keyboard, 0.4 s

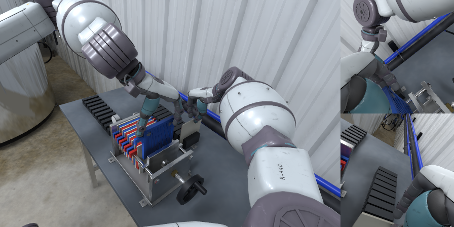R 137 456 610, -5 100 7, -49 -8 87, 2, tips 21 42 153, 24 74 155, 9 54 93. L 2 353 424, 1 100 1, -83 1 -55, 106, tips 22 10 153, 30 -108 155, 6 -125 154. Base. Camera 605, 5 59 80, 100 -9 0

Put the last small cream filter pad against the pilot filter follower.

R> d1 f8 x2 thumb 0 3 0 index 0 -5 0 L> a8 f59 w7 x15
